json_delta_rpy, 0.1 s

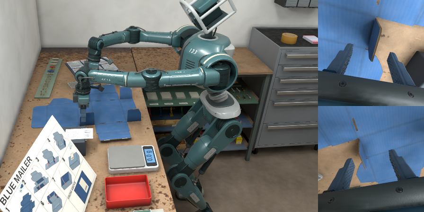R 603 -102 118, 18 13 -98, 0 99 13, 66. L 656 116 61, 5 0 -100, -1 100 -1, 65. Base. Camera 691 1509 913, -24 -83 -50, -97 24 6

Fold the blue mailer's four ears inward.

{"right": {"position": {"x": -2.9, "y": -0.6, "z": 0.5}, "rotation": {"roll": -0.1, "pitch": 0.7, "yaw": -3.8}, "grip": 0.80}, "left": {"position": {"x": -0.3, "y": -0.1, "z": -1.9}, "grip": 0.25}}
